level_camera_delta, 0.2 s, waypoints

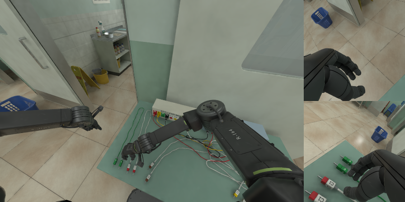R -125 626 169, -3 99 -16, -98 0 21, 19, tips 12 23 105, 20 55 105, 5 55 106, -8 34 55, -18 33 49. L -306 522 300, 30 95 1, 83 -26 -49, 19, tips 12 -23 104, 20 -55 105, 5 -55 105, -8 -34 55, -18 -32 50. Base. Camera 694, 0 71 70, 100 0 0

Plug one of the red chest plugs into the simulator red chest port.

R496513495500498500501t500500500i500500500m500500500r500500500l500500499 L500500500500500500501t500500500i500500500m500500501r500500499l500500500 B500500500
